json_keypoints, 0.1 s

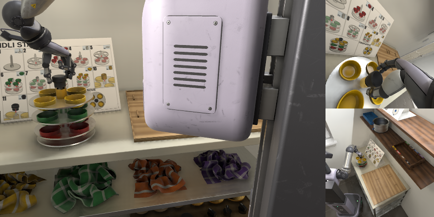R 506 -247 188, 1 0 -100, -29 -96 0, 53, tips 11 6 104, 20 72 105, 5 72 105, -8 34 52. Base. Camera -21 400 384, 28 -89 -35, -95 -30 0
{"arm": {"points": [504.9, -246.8, 308.5, 516.8, -212.3, 188.5, 495.5, -282.0, 188.5], "thumb": [11.3, 6.2, 104.3], "index": [20.3, 71.6, 105.4], "middle": [5.4, 71.7, 105.0], "ring": [-8.3, 34.4, 51.7]}, "base": [0.0, 0.0, 0.000]}

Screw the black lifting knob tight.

{"arm": {"points": [504.8, -247.0, 309.7, 492.5, -212.5, 189.7, 519.6, -280.5, 189.7], "thumb": [12.1, 6.1, 104.1], "index": [20.3, 71.8, 105.3], "middle": [5.8, 72.1, 105.0], "ring": [-8.3, 33.6, 54.5]}, "base": [0.1, 0.0, 0.000]}
